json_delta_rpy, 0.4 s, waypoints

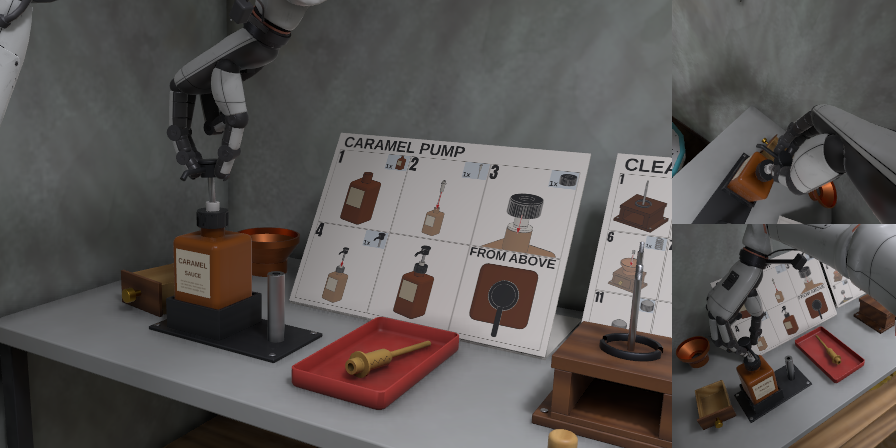R 599 22 242, 0 -1 -100, 10 99 -1, 18, tips 22 48 176, 34 86 178, 9 89 178, -14 59 80, -31 59 73. Camera -331 -547 400, 90 37 -22, 38 -92 2

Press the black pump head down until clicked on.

{"arm": {"position": {"x": -0.5, "y": -0.6, "z": -13.6}, "grip": 0.02, "thumb": {"thumb_x": 1.8, "thumb_y": 20.9, "thumb_z": -6.9}, "index": {"index_x": -2.1, "index_y": -8.8, "index_z": -2.8}, "middle": {"middle_x": -0.8, "middle_y": -10.8, "middle_z": -4.8}, "ring": {"ring_x": -0.5, "ring_y": 1.3, "ring_z": -0.2}, "little": {"little_x": 0.7, "little_y": -0.2, "little_z": 0.0}}}
